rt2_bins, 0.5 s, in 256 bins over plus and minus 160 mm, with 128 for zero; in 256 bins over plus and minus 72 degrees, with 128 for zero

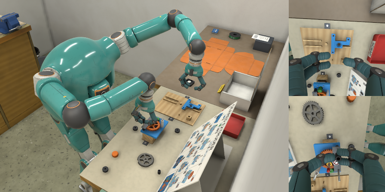R 447 -33 957, -4 0 -100, -99 -11 4, 3, tips 0 -11 129, 12 8 131, -12 9 130. L 508 282 986, 2 0 -100, 99 10 1, 26, tips 0 22 130, 12 -21 131, -12 -21 131. Base. Camera 937 -683 1783, -46 62 -64, 80 61 1

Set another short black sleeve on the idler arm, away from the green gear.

0 128 128 109 128 128 128 255 128 128 128 128 128 128 128 128 128 128 128 128 128 128 128 200 128 128 128 128 128 128 128 128 128 128 128 128
